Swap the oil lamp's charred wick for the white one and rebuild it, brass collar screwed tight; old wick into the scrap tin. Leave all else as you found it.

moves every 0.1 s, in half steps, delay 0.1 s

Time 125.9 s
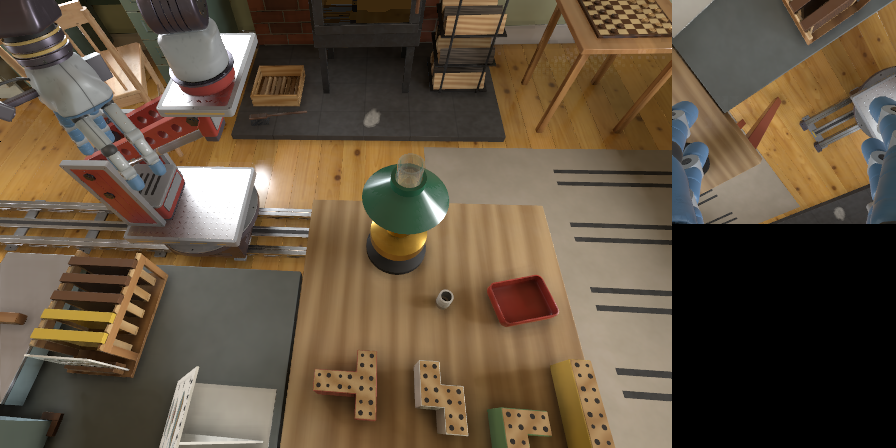C558 R409592341503599483419512558126t518426647i518574647m482574647r482426647e398495438

hold
B504500500
B516500500
B532500500
B547500500
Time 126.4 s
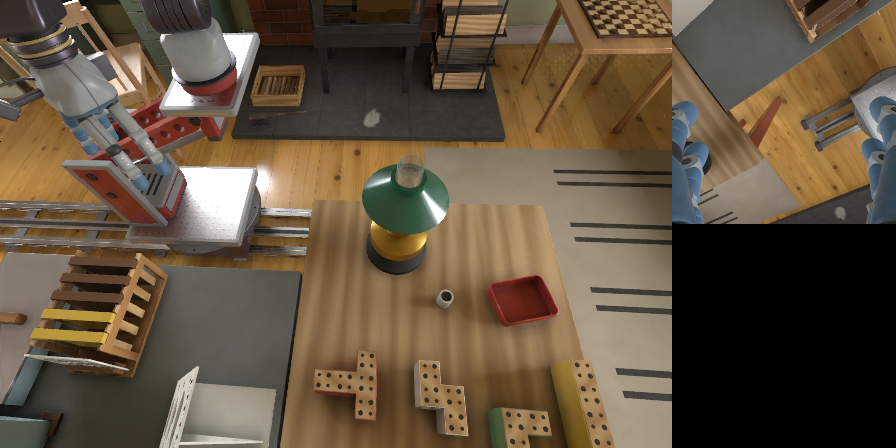C558 R412592341503599483419512558126t518426647i518574647m482574647r482426647e400495438

B557500500
B562500500
B561500500
B555499500
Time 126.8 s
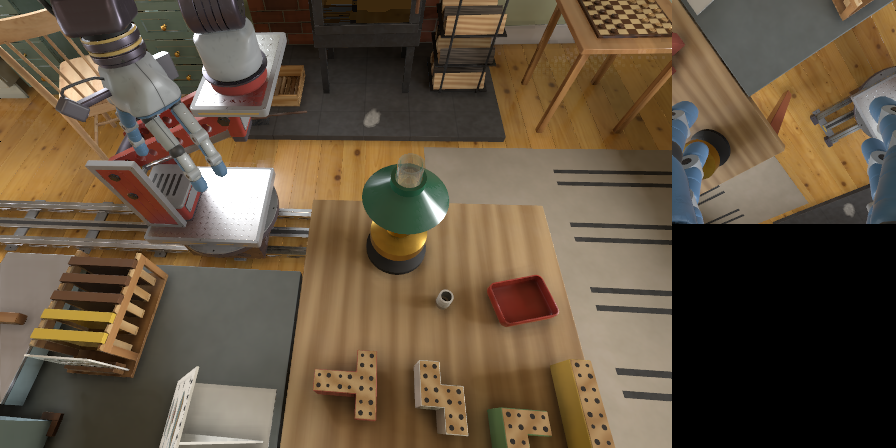C558 R435592340503599483419512558126t518426647i518574647m482574647r482426647e421495437

B544499500
B529500500
hold
hold
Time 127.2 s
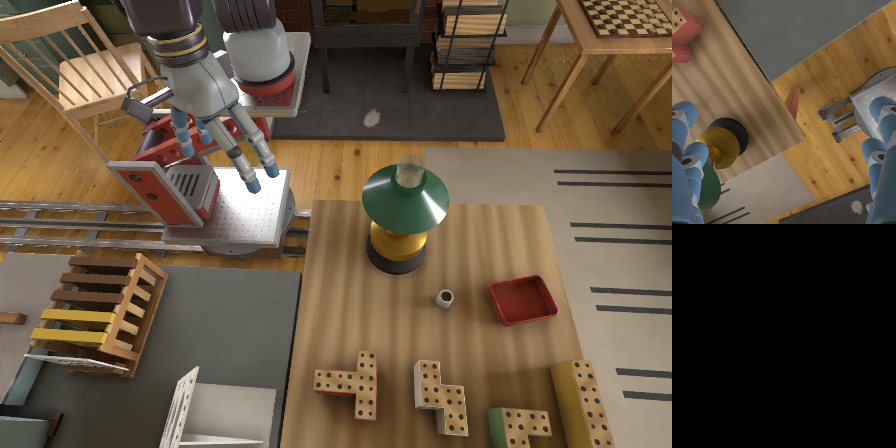C558 R452592338502599483419512558126t518426647i518574647m482574647r482426647e440495436

hold
hold
hold
hold
R518498502497492501500t500502500i500499500m500499500r500501500
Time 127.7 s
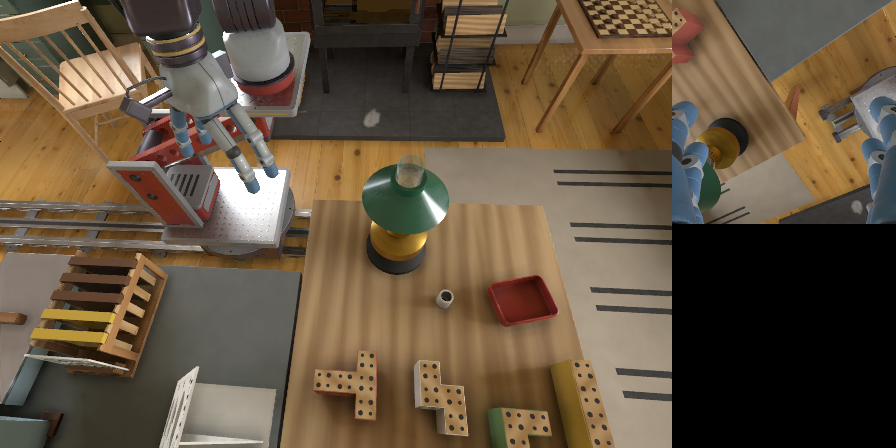C558 R451592338503599483419512558126t518426647i518574647m482574647r482426647e440495436

R538498504496482502500t500505500i500495500m500495500r500505500
R557496505493470503500t500508500i500492500m500492500r500508500
R568496503492464504500t500510500i500490500m500490500r500510500
R576494506491462503500t500510500i500490500m500490500r500510500
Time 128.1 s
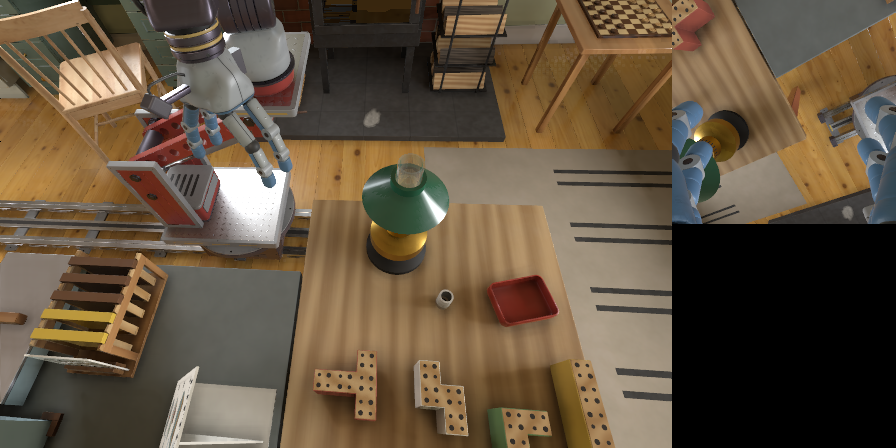C558 R457592339503598481413512548121t518431647i518569647m482569647r482431647e441495437

R579496505491462503500t500508500i500489500m500489500r500511500
R576496506491462503500t500506500i500489500m500489500r500511500
R576496506492462504500t500505500i500489500m500489500r500511500
R576494506493462503500t500505500i500489500m500489500r500511500
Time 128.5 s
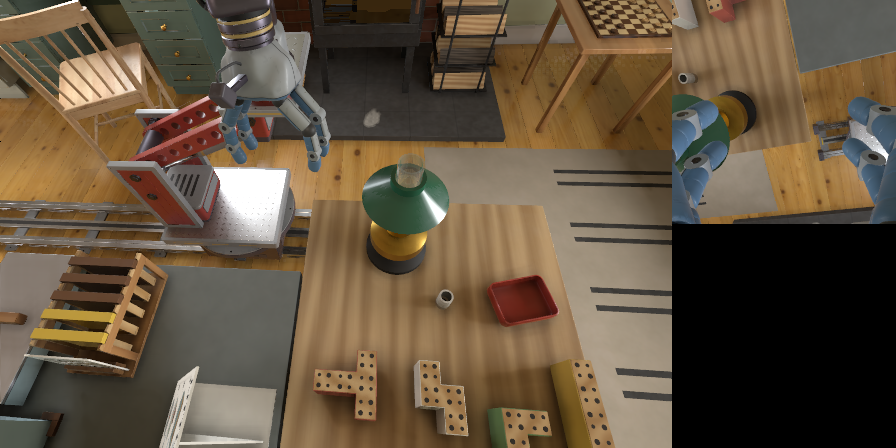C558 R473591340506597476403512522097t518443647i518556647m482556647r482444647e444494439

R576494506492462502500t500507500i500489500m500489500r500511500
R576496506492462502500t500508500i500491500m500491500r500509500
R576496506491462503500t500508500i500496500m500496500r500504500
R576496506491460503500t500508500i500497500m500497500r500503500
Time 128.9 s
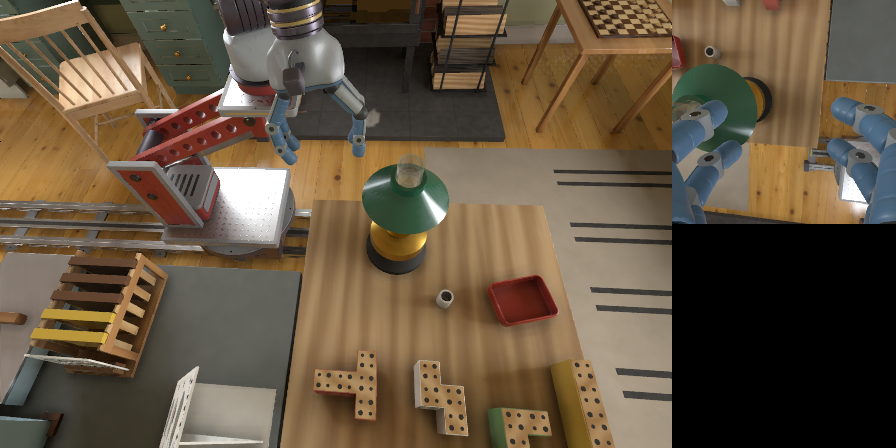C558 R488590341510596473401509495077t518451647i518543647m482543647r482457647e447495439

R576494506491460503500t500499499i500496499m500496499r500504499
R574496505491462503500t500508499i500481497m500481497r500519497
R574496505492462504500t500500499i500499500m500499500r500501500
R573496506493462503500t500504500
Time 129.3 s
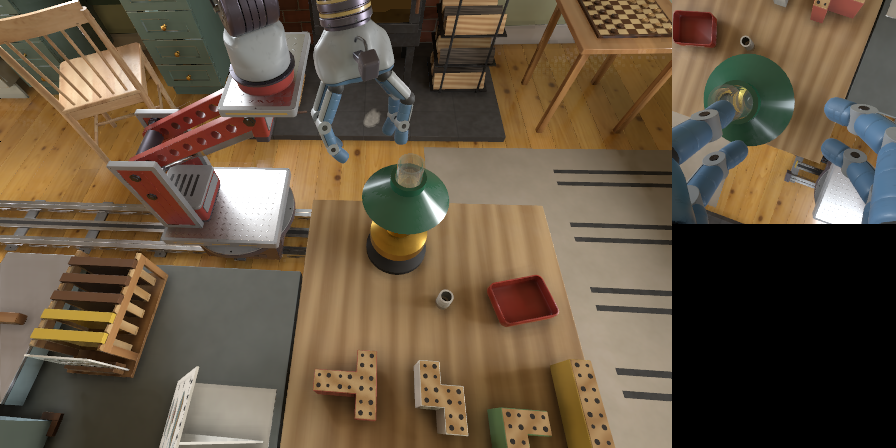C558 R504589343515594470405505468064t518456646i518536646m482536646r482464646e451495438

R570496504493466503500t500503500i500507501m500507501r500492501
R555496504494472501500t500502500i500504500m500504500r500496500
R539498503494480501500t500501500i500502500m500502500r500498500
R521498502
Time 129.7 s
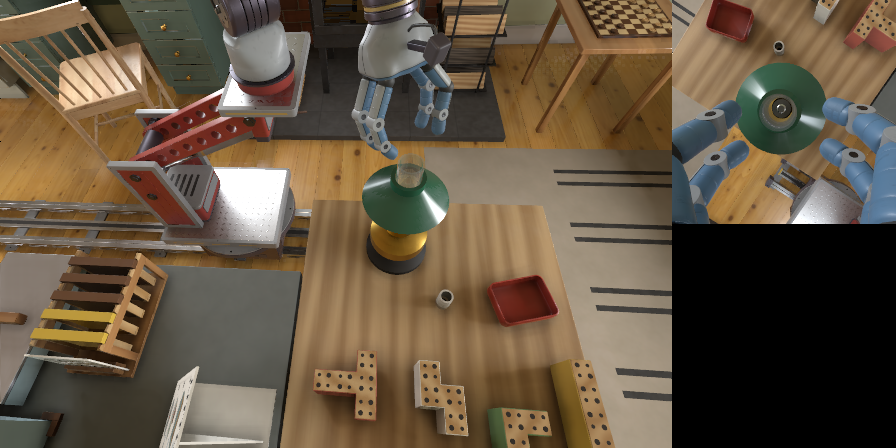C558 R518588344520593470416501446061t518461646i518538647m482538647r482462647e455496435

R507500500498496499500
hold
hold
hold
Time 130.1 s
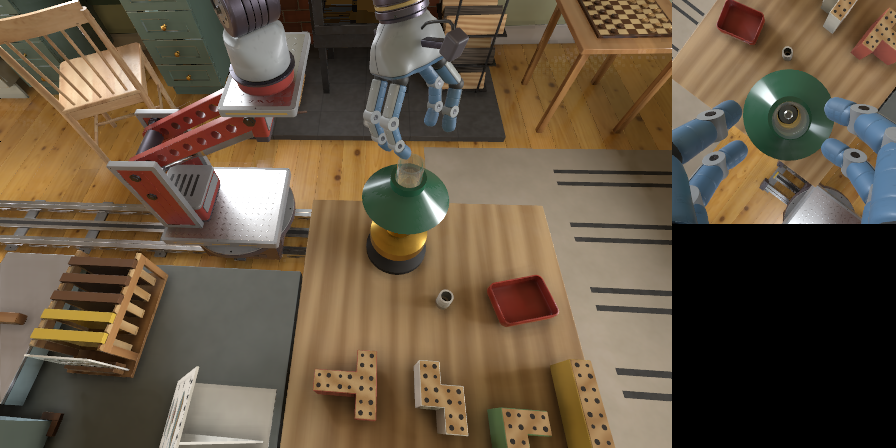C558 R520588344522593469418500442063t518461646i518539647m482539647r482461647e456497435

hold
hold
R499500502
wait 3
R497514491500502500500t500503500i500497500m500497500r500504500
R496530485i500495499m500495499r500505499
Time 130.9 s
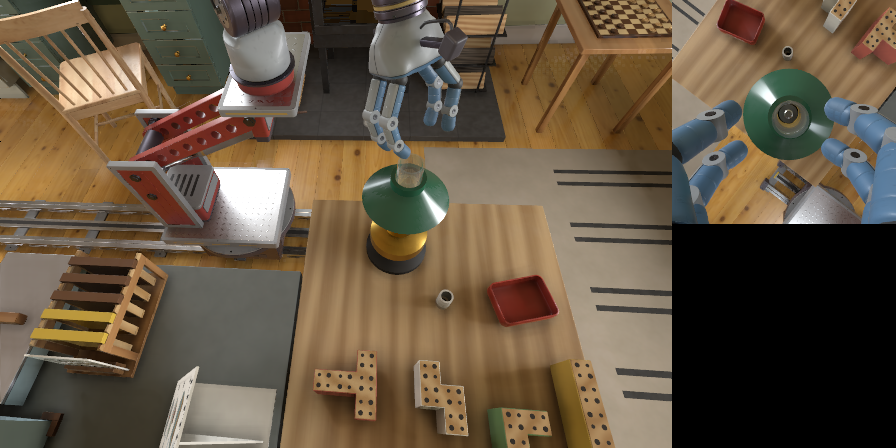C558 R520588344522593469418500442063t518461646i518539647m482539647r482461647e456497435

R496544488502502501500t500509499i500486498m500486498r500514498
R499544494t500502500i500499500m500499500r500501500
R499546497
R500544500t500500501i500500501m500500501r500500501
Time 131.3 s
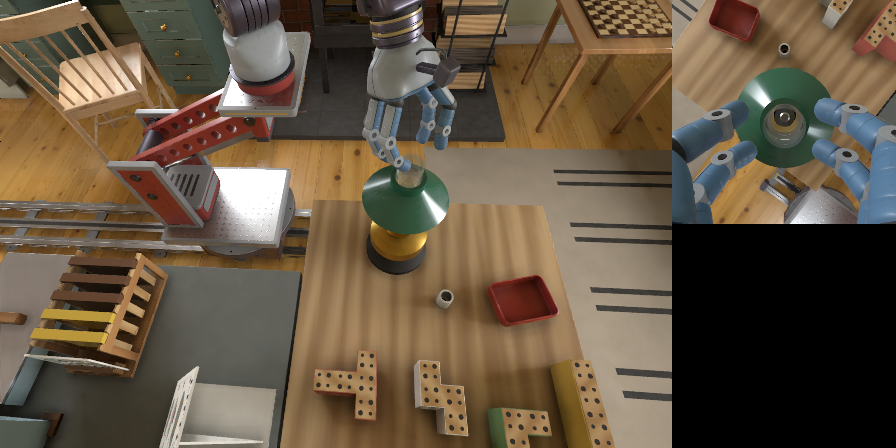C558 R520595342521593470418500443047t518467646i518530646m482530646r482470646e458498432

R499540502t500504500i500496500m500496500r500504500
R499530502i500495500m500495500r500505500
R500516500t500505500i500495500m500495500r500505500
Rt500504500i500495500m500495500r500505500
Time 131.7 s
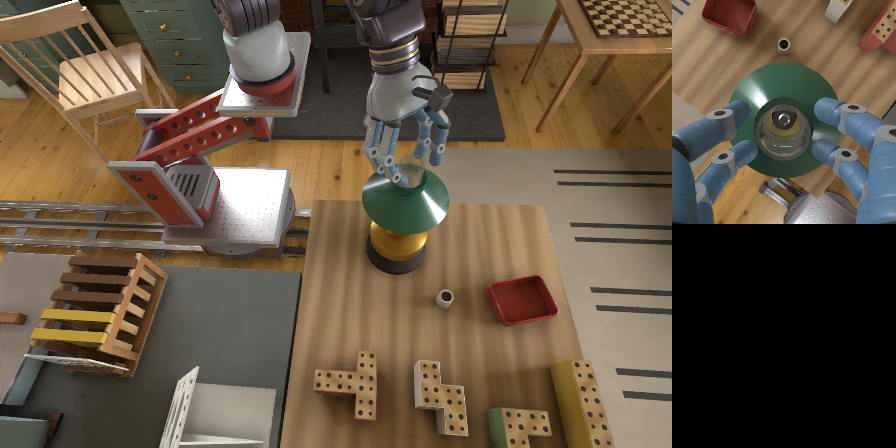C558 R519603342521593469418500443046t518469646i518531646m482531646r482470646e460499429

Rt500504500i500495500m500495500r500505500
R500500500t500504500i500495500m500495500r500505500
Rt500504500i500495500m500495500r500505500
Rt500504500i500496500m500496500r500505500
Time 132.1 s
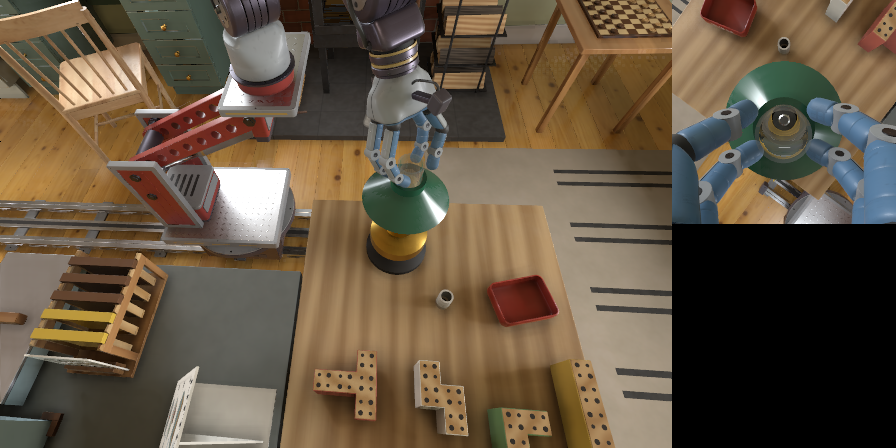C558 R520604342521593469418500443035t518474646i518525646m482525646r482475646e460499429

Rt500504500i500495500m500495500r500505500
Rt500504500i500496500m500495500r500500501
Rt500504500i500495500m500501500r500499500
Rt500505498i500492497m500492497r500509497
Rt500510496i500485494m500483494r500519493
